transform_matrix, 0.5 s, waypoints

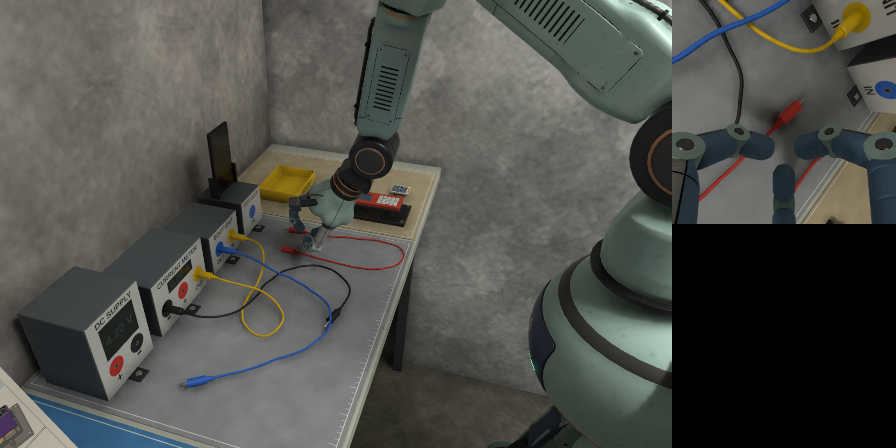R 515 -193 51, 53 -8 -84, 29 -92 27, 19, tips 0 -17 133, 15 9 133, -15 9 132. Base. Camera 210 597 625, 25 -80 -54, -95 -30 0
matrix: 0.794 0.295 0.532 0.515 0.393 -0.916 -0.080 -0.193 0.464 0.272 -0.843 0.051; gripper: 0.019; thumb: 0.000 -0.017 0.133; index: 0.015 0.009 0.133; middle: -0.015 0.009 0.132
base: 0.000 0.000 0.000

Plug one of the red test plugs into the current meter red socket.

matrix: 0.766 0.357 0.535 0.543 0.446 -0.894 -0.043 -0.195 0.463 0.272 -0.844 0.014; gripper: 0.011; thumb: 0.000 -0.014 0.132; index: 0.012 0.007 0.132; middle: -0.012 0.007 0.132
